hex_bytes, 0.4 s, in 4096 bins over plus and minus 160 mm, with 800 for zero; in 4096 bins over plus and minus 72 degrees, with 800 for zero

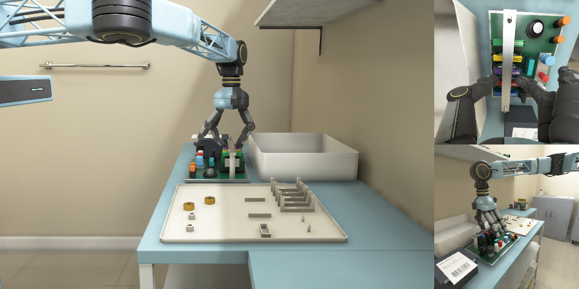R 46 222 1151, 1 100 -4, -100 1 1, 33, tips 0 -29 175, 30 109 169, 0 27 177, -30 107 170. Camera 321, 0 20 98, 100 0 0

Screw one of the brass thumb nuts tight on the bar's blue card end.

86380B6AD8047FF7C8C2C80081E8038008627A68007F980D8008747A3
